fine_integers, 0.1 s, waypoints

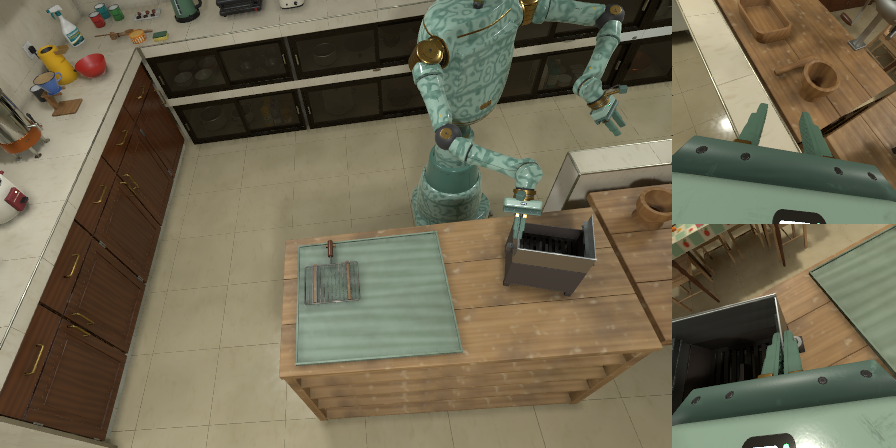R 675 -362 240, 51 -54 -67, -74 -67 -1, 3. L 553 282 244, 71 28 -65, 37 -93 0, 45. Base. Camera 1095 -1139 1443, -56 21 -80, 52 84 -14
67495,-36203,24040,23837,-10583,10763,289,55283,28153,24431,-26676,-5033,-12375,4494,0,0,0

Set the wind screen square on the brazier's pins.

67522,-36238,23876,23895,-10676,10869,3489,55204,28139,24509,-26737,-5003,-12303,4494,-11,2,2
